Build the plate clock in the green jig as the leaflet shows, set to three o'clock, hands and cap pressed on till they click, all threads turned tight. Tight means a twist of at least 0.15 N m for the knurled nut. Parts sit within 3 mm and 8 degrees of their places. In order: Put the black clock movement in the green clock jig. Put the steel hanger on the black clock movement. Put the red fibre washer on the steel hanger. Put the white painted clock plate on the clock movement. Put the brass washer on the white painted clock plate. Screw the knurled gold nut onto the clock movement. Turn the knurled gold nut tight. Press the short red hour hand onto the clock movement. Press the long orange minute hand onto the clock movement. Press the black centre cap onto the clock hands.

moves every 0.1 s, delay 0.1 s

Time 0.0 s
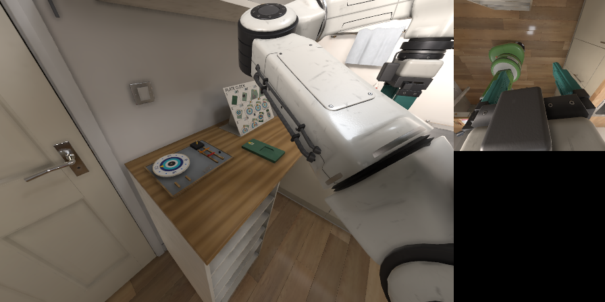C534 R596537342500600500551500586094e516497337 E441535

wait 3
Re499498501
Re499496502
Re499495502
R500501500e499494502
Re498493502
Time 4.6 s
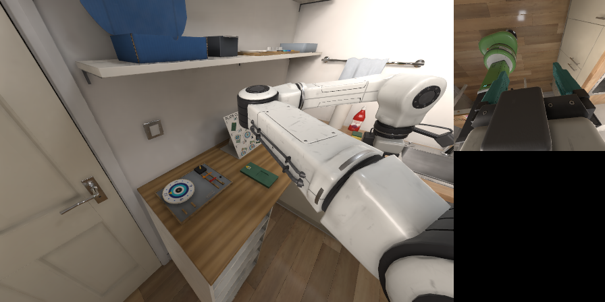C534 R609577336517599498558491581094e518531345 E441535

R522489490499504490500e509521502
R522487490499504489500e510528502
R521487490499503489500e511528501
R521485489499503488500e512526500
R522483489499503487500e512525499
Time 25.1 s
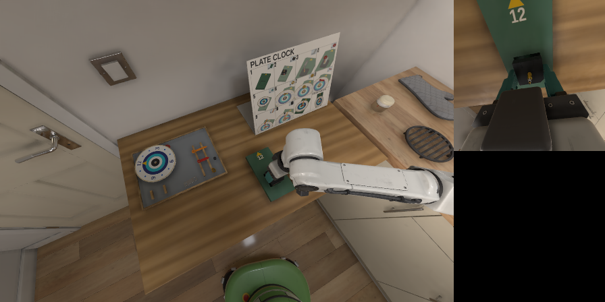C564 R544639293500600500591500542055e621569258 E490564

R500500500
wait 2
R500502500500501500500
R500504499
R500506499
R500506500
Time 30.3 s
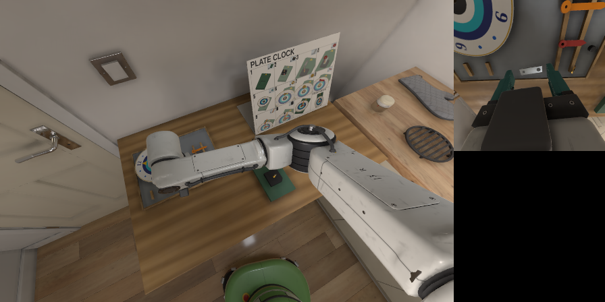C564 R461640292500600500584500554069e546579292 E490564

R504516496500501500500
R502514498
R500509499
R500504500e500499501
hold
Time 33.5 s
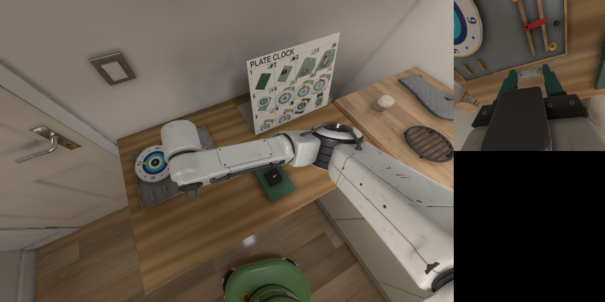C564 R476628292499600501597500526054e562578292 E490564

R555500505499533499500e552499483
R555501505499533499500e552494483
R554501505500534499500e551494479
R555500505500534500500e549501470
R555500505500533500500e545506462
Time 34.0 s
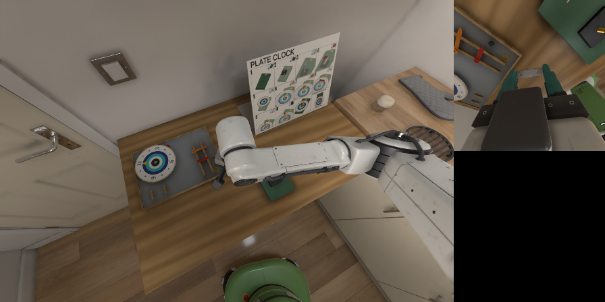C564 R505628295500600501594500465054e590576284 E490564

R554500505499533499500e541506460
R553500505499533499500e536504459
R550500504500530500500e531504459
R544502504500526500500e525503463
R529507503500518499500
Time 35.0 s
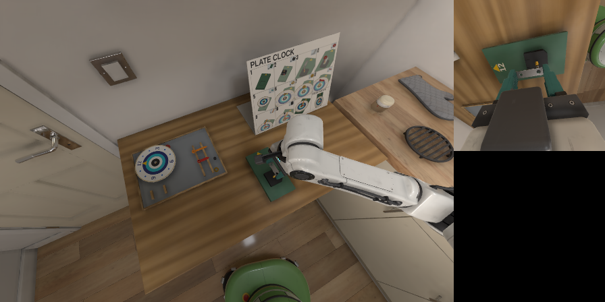C564 R542631298500600500542500409054e615580254 E490564

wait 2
R499502500
R500505500
R500507500
R500508500
R500509500
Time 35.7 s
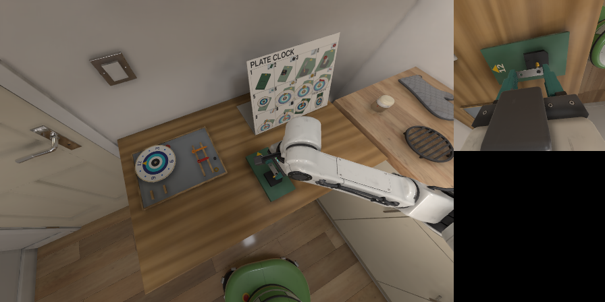C564 R541633298500600500542500409054e615580254 E490564

R500509500
R500508500
R500508499
R501508499
R500509500
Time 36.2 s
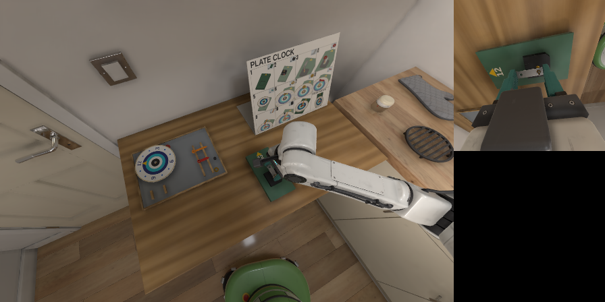C564 R541638297500600500542500409054e614582252 E490564

R500508500
R499508500
R500505500
hold
hold
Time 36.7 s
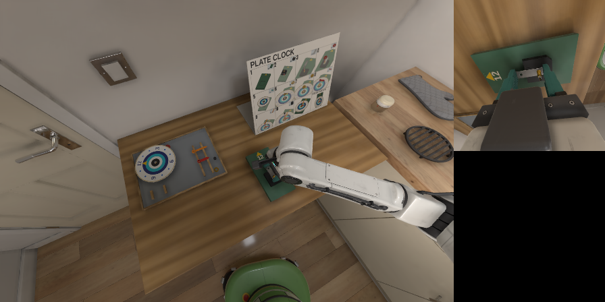C564 R541642298500600500542500409054e613583251 E490564

R500500500500500500510
R500500500500500500509
hold
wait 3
R500495500
R500486500e503494505
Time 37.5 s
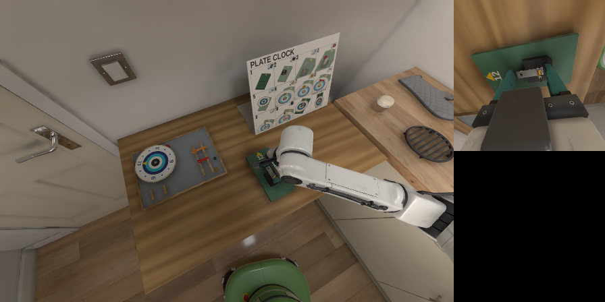C564 R541642298500600500542500409063e613583251 E490564

R497475501500498500500e502491511
R491466503500495500500e498490518
R479469508500489500500e489491529
R464483514500482500500e477493541
R454495518500477500500e467494546
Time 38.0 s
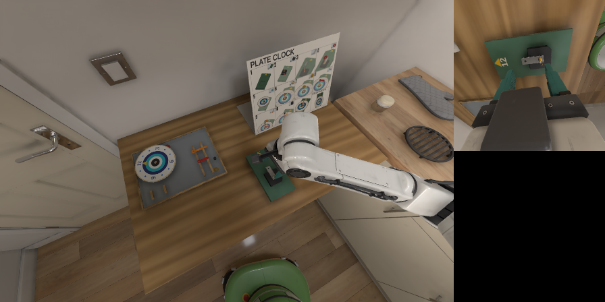C564 R539631299500600500547500412063e612579259 E490564

R451499519500476500500e463493545
R451500518500476500500e461491542
R451500518500475500500e460489538
R451500519500475501500e459488535
R451499519501476501500e458487532
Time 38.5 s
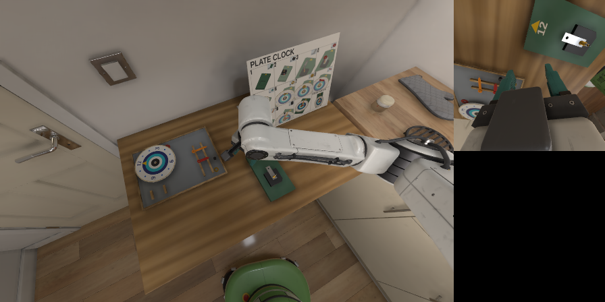C564 R512628309501600500582499442063e593575282 E490564

R451499519501476501500e456486529
R451499519500475501500e454485525
R452500518500475500500e453484522
R452500519501476500500e452485518
R451500519501476501500e451485515
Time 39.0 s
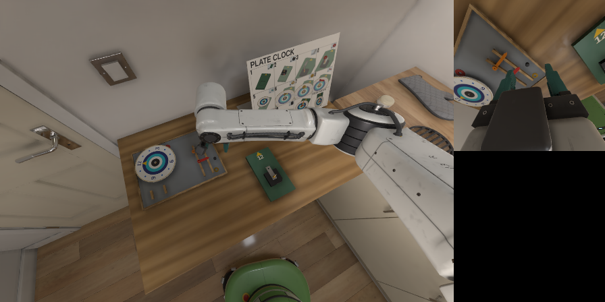C564 R486628319501600500599499484063e569567298 E490564

R451500519500475501500e450484511
R452500519500475501500e449483508
R452499519501476501500
R453500519501476500500
R453501519500476500500
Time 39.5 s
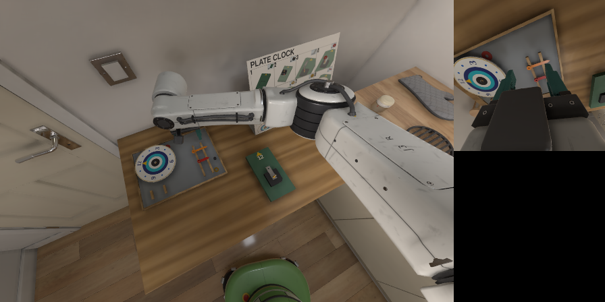C564 R460628329500600500596500529063e541558303 E490564

R461507517500480501500
R474517511501487501500
R488523507501493500500
R497523503
R501516502
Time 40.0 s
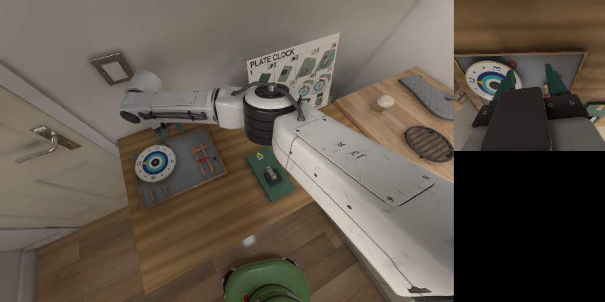C564 R442634336500600499583500556063e517557298 E490564

R501508501
hold
hold
hold
hold
hold
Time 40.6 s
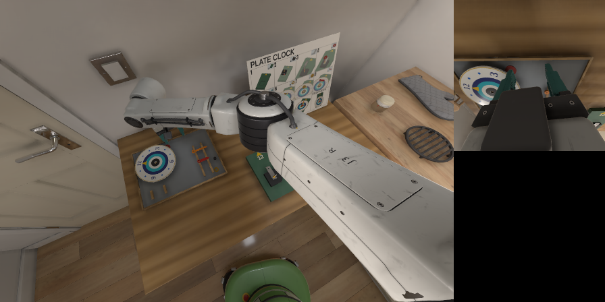C564 R442638336500600500583500556063e516559296 E490564

R501501499500503500500e501498501
R501503499500507500500e502499500
R501506498500510500500
R501509497500512500500
R500512498501509500500
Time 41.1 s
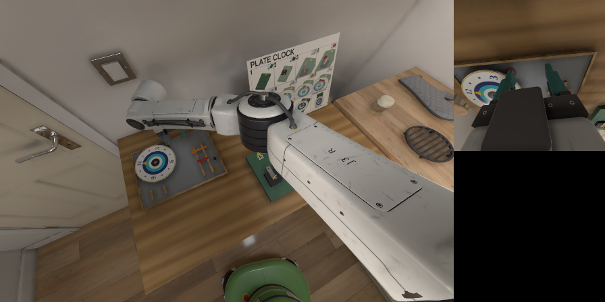C564 R443641336500600500588500547063e516559296 E490564

R500514500
R500512500500501500500
R500507499
R501503500
R503501501
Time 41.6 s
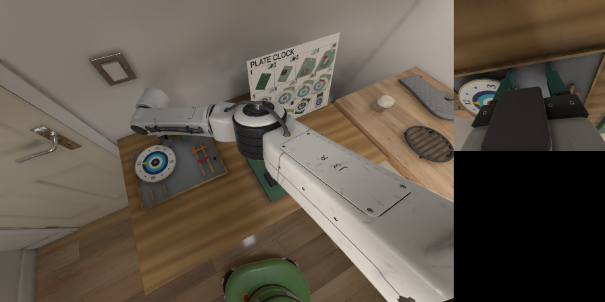C564 R443646335500600500591500541063e514562294 E490564

R508501502
R512501504
R514501505
R515501505
R515501504e515499506
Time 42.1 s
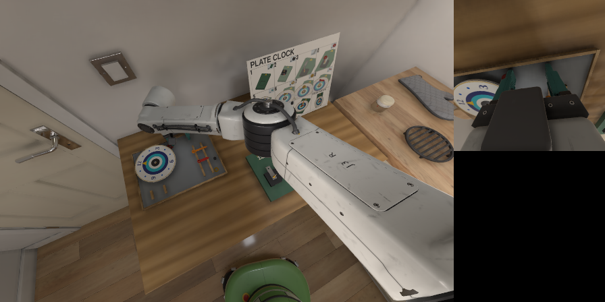C564 R447646337499600500591500542063e519563296 E490564

R515501505e514499505
R514501505e513500503
R512501504e511501502
R508498502e508499503
R504495501
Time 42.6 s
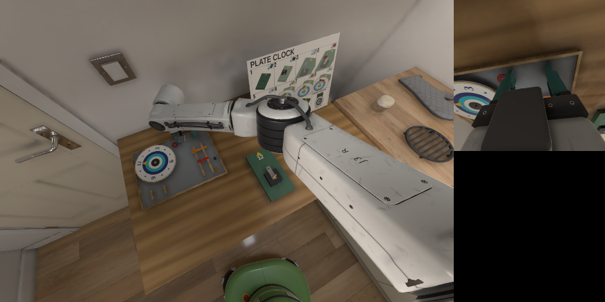C564 R454646339500600500591500541063e526563298 E490564

R496492499
R488491496
R481491493
R478491492
R479492492
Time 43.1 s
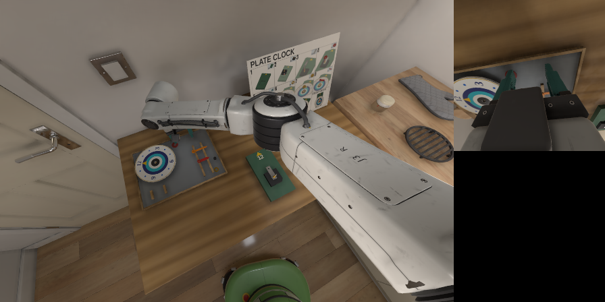C564 R451643338500600500591500541063e523561298 E490564

R483494494
R490496497
hold
hold
hold
hold
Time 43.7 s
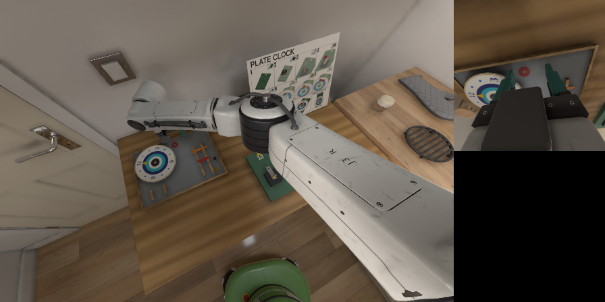C564 R443640335500600500591500541063e517560296 E490564

R500500499500503500479
R499500498500506500500
R498500497500510500500
R498499496500514500500e501500499
R498499495500517500500e503500499
R498500495500519500500e501501499
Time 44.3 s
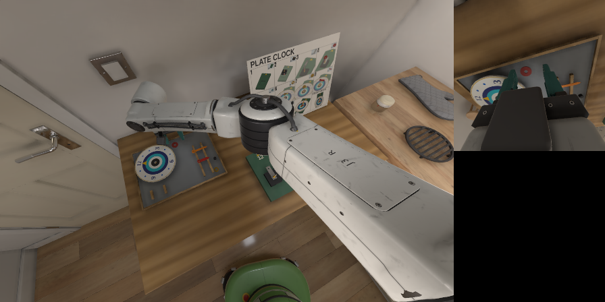C564 R443640334500600500596500528050e517561296 E490564

R498501495500519500500e502503498
R497500495500518500500e501502498
R498500495500518500500
R498500495500518500500
R498502496500514500500
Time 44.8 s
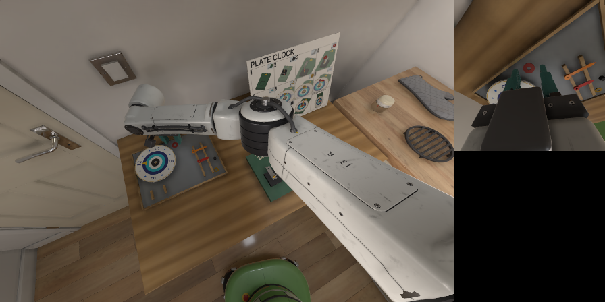C564 R441641332500600500600500494042e517562295 E490564

R499505498500510500500
R499509499500506500500
R500511500
R500511499
R500509500
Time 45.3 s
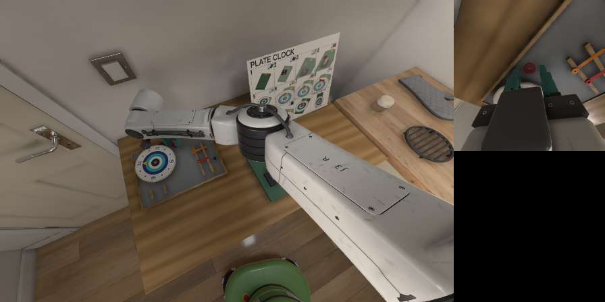C564 R441643331500600500597500478042e515564294 E490564

R500505500
hold
hold
R501500500500500500460
R501500500500500500460
